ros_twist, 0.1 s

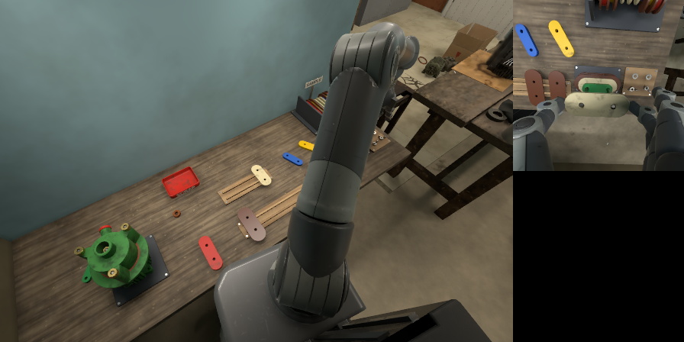R 478 -530 196, 0 -1 -100, 19 -98 1, 109, tips 0 -69 176, 30 99 175, 0 63 178, -30 100 174. Base. Head -23 55. Camera 7 128 853, 53 -22 -82, -39 -92 0

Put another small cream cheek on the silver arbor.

twist: {linear: {x: 0.000, y: 0.000, z: -0.110}, angular: {x: 0.00, y: 0.00, z: 0.00}}
gripper: {position: 0.094}
thumb: {thumb_x: 0.000, thumb_y: 0.000, thumb_z: 0.000}
index: {index_x: 0.000, index_y: 0.000, index_z: 0.000}
middle: {middle_x: 0.000, middle_y: 0.000, middle_z: 0.000}
ring: {ring_x: 0.000, ring_y: 0.000, ring_z: 0.000}
cmd_vel: {linear: {x: 0.000, y: 0.000}, angular: {z: 0.00}}
head: {pan: 0.00, tilt: 0.00}
